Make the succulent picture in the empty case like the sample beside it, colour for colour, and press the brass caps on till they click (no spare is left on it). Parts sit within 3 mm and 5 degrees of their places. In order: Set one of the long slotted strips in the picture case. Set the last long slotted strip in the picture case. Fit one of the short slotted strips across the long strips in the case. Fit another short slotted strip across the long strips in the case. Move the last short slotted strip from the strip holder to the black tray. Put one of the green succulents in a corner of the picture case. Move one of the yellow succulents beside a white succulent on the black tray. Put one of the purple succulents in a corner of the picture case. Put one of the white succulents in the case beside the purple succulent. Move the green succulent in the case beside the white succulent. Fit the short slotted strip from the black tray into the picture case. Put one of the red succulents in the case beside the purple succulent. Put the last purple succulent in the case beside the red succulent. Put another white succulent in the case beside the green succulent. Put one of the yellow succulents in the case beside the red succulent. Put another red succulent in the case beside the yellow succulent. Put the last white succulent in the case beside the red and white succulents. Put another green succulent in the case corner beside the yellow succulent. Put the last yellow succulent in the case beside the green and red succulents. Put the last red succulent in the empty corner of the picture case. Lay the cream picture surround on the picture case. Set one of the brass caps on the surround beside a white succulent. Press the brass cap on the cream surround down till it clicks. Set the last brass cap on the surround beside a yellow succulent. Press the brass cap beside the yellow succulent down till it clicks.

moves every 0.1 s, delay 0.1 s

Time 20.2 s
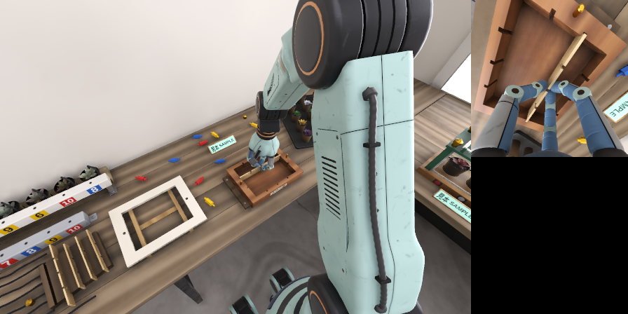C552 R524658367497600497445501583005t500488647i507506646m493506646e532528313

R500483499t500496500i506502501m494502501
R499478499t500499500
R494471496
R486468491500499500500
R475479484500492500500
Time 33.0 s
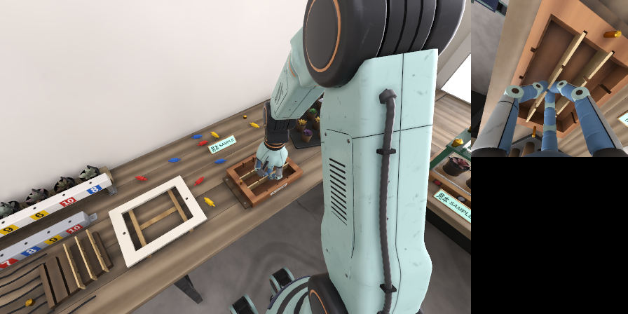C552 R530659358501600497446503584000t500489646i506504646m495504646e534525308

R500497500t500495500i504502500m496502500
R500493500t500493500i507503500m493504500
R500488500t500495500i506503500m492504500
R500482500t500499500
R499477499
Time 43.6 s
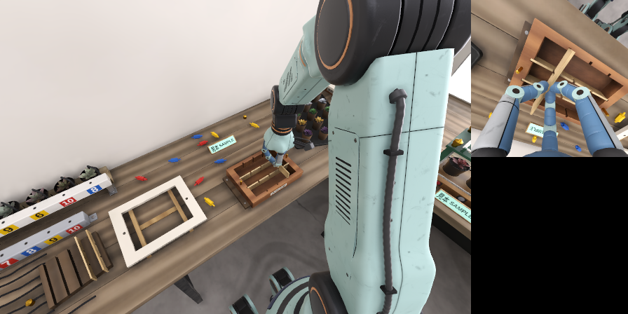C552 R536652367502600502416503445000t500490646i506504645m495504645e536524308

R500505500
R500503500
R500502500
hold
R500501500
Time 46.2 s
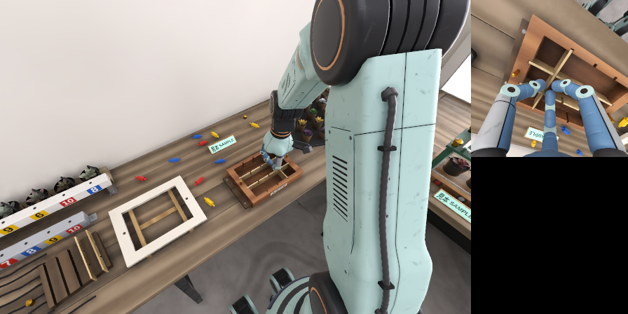C552 R535654367502600502416503445013t500483646i511507646m489507646e536526310

R493472496
R485469492m499500500
R471478483499499500500
R458491476499498500500
R452498473
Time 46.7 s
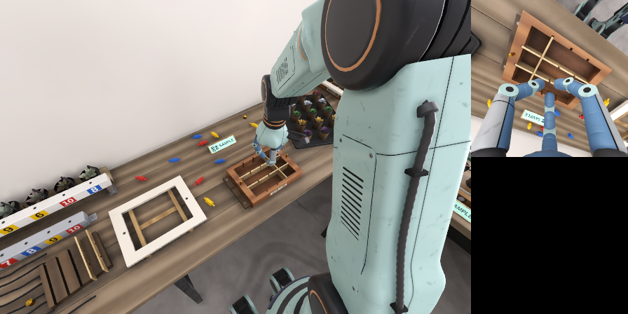C552 R526642362502600501417503445019t500482646i515509647m485509646e535519299

R452500473499499501500
R452500473499499501500
R452500472499498501500
R451501472
R452501473
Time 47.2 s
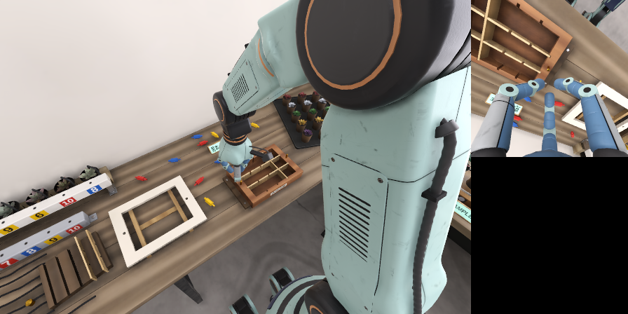C552 R500641347502600501418502442019t500482646i515509647m485509646e529517292

R451500473500499501500
R452500473499498501500
R453500474
R451500473499499501500
R451500473500499501500
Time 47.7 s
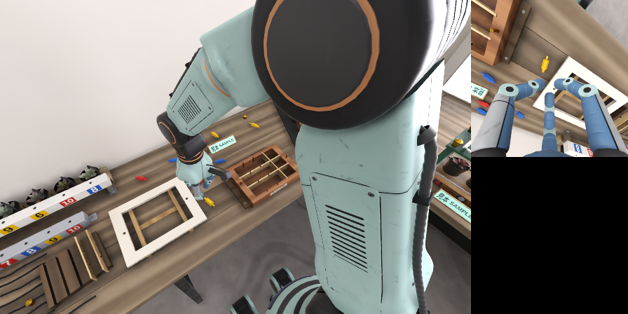C552 R473641333502600501419502441019t500482646i515509647m485509646e521518289

R451501473500499501500
R452501474499498501500
R451500473
R451500473499499501500
R451500473
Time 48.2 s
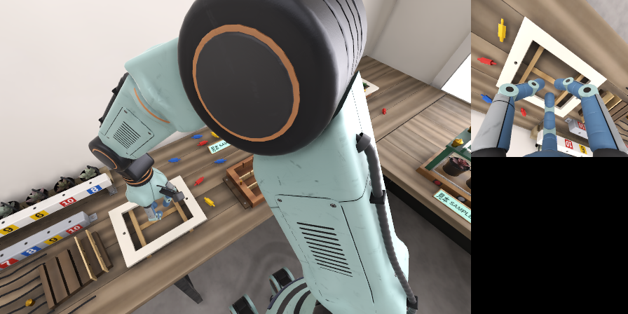C552 R447641318501600501421501439019t500482646i515509647m485509646e509523288

R452500474500499501500
R452500473500498501500
R452500473499498501500
R452500473
R451500473499499501500
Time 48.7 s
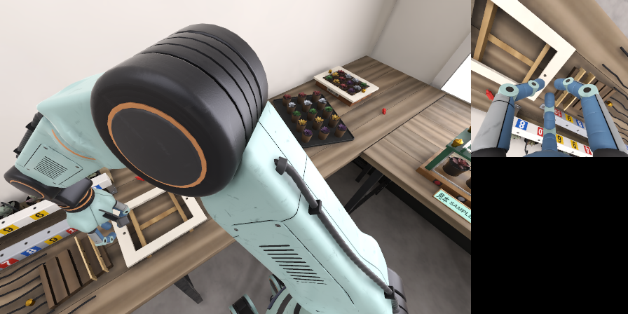C552 R420641303501600500422501437019t500482646i515509647m485509646e493531284

R452502474500499501500
R460511478500499501500
R471521484
R485523492
R495519498500499501500
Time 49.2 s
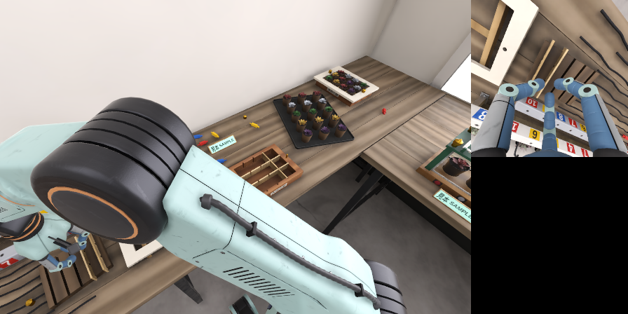C552 R400647291501600500423501436019t500482646i515509647m485509646e478544280

R500510500
hold
hold
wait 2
R500504500
R500508500
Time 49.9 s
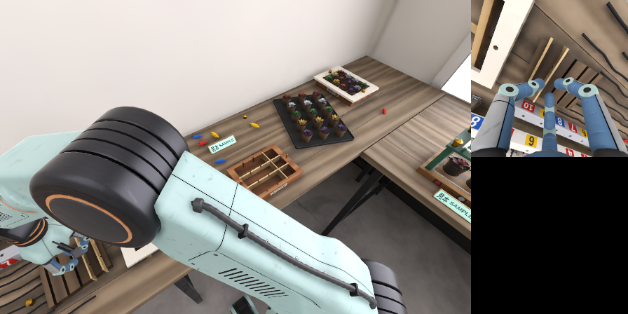C552 R399651291500600500424500435019t500482646i515509647m485509646e476546280

R500513500
R500514500
R500512500
R500509500
hold
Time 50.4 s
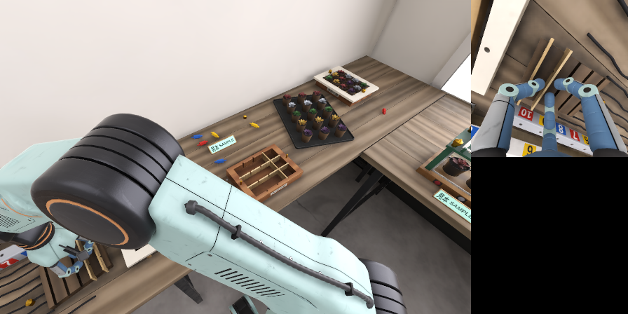C552 R399657291500600500424500435019t500482646i515509647m485509646e474549280

hold
hold
hold
Rt500505500i496497500m504498500
hold
Rt500505500i496497500m504497500
